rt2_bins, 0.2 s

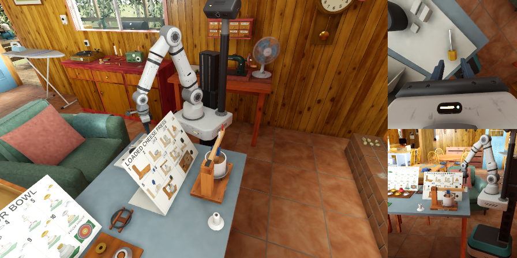R 413 -78 80, 0 1 -100, -43 -90 0, 40. Base. Camera 980 810 789, -61 -54 -58, -64 77 -4

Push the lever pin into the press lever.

0 128 128 116 126 129 128 161 128 128 128
